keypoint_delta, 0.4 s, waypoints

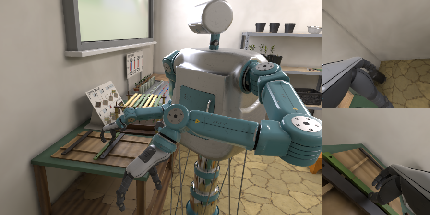R -299 614 1182, -18 98 3, -96 -18 20, 20, tips 15 29 124, 21 64 125, 4 64 125. L -43 404 487, 0 100 0, 80 0 60, 96, tips 15 12 123, 21 -106 124, 4 -106 125. Base. Camera 1456, 1 32 95, 100 -3 0

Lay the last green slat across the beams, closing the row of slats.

R491501502504501500495500501t501499500i500500500m500500500 L500500500
